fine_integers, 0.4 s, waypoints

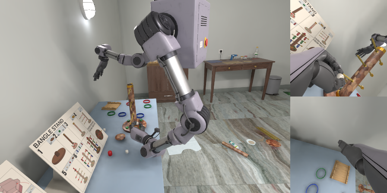R 675 -159 1079, -34 0 -94, 94 10 -34, 28, tips 55 104 74, 30 140 101, 5 154 102, -20 144 98, -44 123 85. L 267 48 872, 53 -85 0, -82 -51 -26, 9, tips 15 -33 124, 21 -58 125, 5 -57 125, -12 -43 56, -28 -40 51. Base. Camera -225 755 1380, 48 -80 -36, -87 -48 -7
67517,-15886,107902,-19260,-21235,3384,2826,5523,10364,7408,2991,14029,10081,500,15351,10176,-2007,14440,9794,-4444,12277,8485,26702,4835,87241,15412,-11472,17795,924,1533,-3343,12398,2141,-5789,12484,500,-5745,12515,-1177,-4286,5610,-2776,-4020,5069,0,0,0

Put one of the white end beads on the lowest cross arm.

67386,-16016,107850,-19258,-21234,3429,2717,5509,10381,7409,2989,14121,9890,500,15306,10198,-2027,14388,9824,-4420,12378,8412,26543,4724,87210,15415,-11462,17780,0,1738,-5187,11690,2050,-5002,12147,500,-4724,12051,-1156,-4250,5685,-2775,-4023,5063,3306,2265,-491
